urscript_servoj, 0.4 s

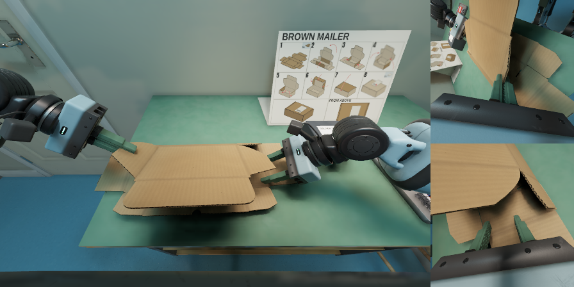R joints 109 63 -82 126 97 -52 -26, 438 -142 18, 8 64 -76, 99 -12 1, 50. L joints 93 66 -45 121 118 -75 -108, 429 195 125, -2 -72 -69, -36 65 -67, 3. Torso joints 291. Base. Head 0 50. Camera 225 0 388, 65 0 -76, 0 -100 0
servoj([1.9040, 1.1021, -1.4311, 2.2050, 1.7004, -0.9056, -0.4538]) # right
rq_move(140) # right
servoj([1.6296, 1.1515, -0.7833, 2.1177, 2.0530, -1.3023, -1.8888]) # left
rq_move(248) # left
set_torso([0.291])
set_base([0.000, 0.000, 0.0000])
set_head([0.0015, 0.8676])

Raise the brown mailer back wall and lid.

servoj([1.9020, 1.0978, -1.4364, 2.2030, 1.6911, -0.9080, -0.4495]) # right
servoj([1.7724, 1.0385, -0.8249, 1.9231, 2.0591, -1.4115, -1.5029]) # left
rq_move(255) # left
set_base([0.000, 0.000, 0.0006])
